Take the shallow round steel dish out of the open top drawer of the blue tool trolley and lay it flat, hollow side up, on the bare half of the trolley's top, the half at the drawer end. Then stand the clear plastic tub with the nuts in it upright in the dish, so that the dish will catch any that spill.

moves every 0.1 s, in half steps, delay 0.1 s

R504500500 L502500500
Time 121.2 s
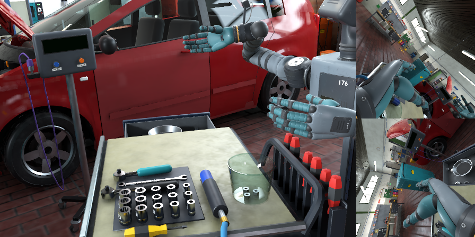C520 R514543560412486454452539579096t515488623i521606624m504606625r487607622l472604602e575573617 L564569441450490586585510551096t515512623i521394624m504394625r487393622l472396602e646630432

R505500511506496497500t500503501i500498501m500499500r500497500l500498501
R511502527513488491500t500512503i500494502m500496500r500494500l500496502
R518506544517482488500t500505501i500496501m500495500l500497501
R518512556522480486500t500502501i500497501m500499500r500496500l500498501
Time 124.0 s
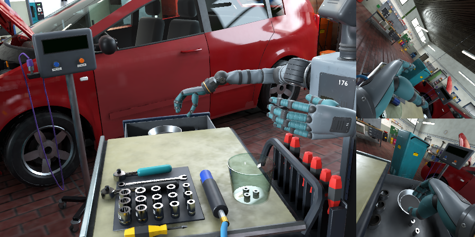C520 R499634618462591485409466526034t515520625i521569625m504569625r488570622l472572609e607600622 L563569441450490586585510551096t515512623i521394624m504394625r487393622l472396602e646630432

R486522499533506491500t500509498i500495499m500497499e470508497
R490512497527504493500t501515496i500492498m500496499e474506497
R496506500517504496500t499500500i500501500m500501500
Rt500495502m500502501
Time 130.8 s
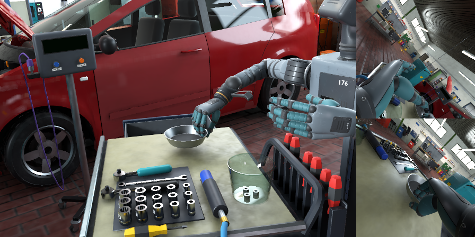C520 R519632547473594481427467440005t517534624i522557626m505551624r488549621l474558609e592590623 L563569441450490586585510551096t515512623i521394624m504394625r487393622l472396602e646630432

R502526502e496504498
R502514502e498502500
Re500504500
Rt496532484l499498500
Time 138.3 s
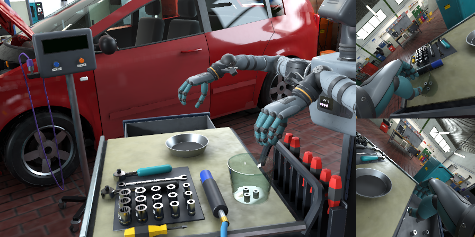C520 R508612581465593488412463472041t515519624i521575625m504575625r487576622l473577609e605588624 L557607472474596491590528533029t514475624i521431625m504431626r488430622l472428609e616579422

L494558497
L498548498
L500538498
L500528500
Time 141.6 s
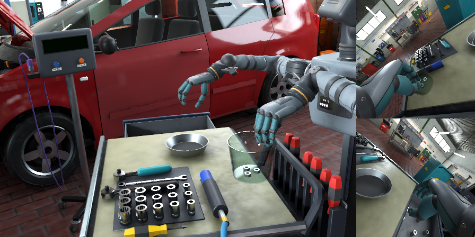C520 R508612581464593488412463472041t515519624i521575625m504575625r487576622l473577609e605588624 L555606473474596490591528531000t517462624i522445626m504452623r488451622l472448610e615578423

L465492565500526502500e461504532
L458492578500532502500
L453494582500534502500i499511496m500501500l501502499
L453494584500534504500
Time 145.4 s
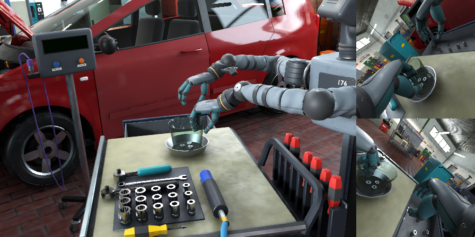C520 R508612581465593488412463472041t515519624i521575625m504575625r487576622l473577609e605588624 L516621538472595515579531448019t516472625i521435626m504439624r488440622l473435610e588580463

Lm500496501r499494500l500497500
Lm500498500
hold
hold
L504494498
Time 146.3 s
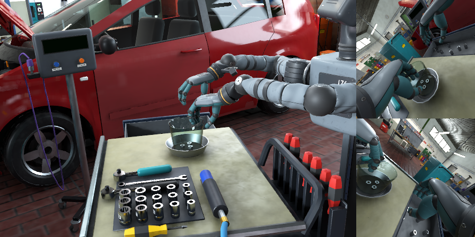C520 R508612581465593488412463472041t515519624i521575625m504575625r487576622l473577609e605588624 L517616538472595515579531448026t515474625i521432626m504433625r487432622l473430609e588577462

L532442481502500500500t500503500i500497499m500497500r500497500l500497500
L547450471504500502500t500502500i500499500m500498500r500498500l499499500
L558458462504500502500t500505500i499495500m500495500r500495500l499495500e528462445
L562468460504500502500t500503500i499498500m500498500r500498500l500498500e532462447
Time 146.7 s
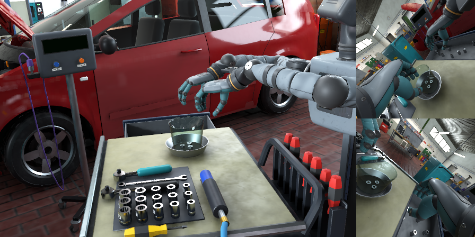C520 R508612581465593488412463472041t515519624i521575625m504575625r487576622l473577609e605588624 L523603534471594516579533448030t515476625i522430625m504430625r487430622l473428609e591569455

L551476469504500500500t500505500i500495500m500495500r500496500l500495500e529474457
L536484478m500497500e519490472
L519492490502500500500e507500487
L508498497
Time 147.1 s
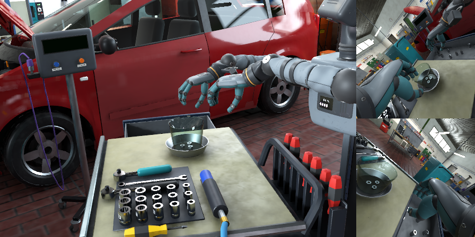C520 R508612581465593488412463472041t515519624i521575625m504575625r487576622l473577609e605588624 L534597527470594519579535449040t515481625i521425625m504425625r487425622l472423609e598564445

hold
hold
hold
hold
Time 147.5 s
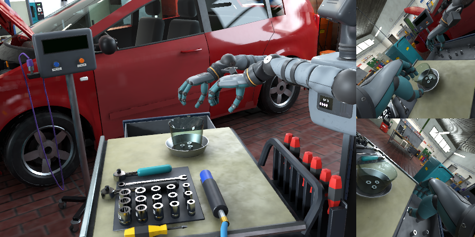C520 R508612581465593488412463472041t515519624i521575625m504575625r487576622l473577609e605588624 L534597527470593519579536450041t515481624i521425625m504425625r487425622l472422609e598564444

hold
hold
hold
hold
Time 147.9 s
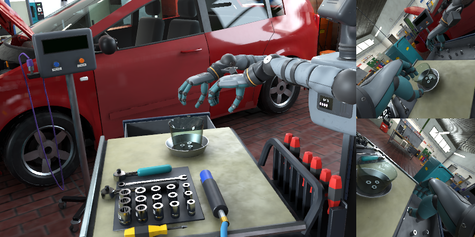C520 R508612581465593488412463472041t515519624i521575625m504575625r487576622l473577609e605588624 L534597527470593519579536450041t515481624i521425625m504425625r487425622l472422609e598564444

done
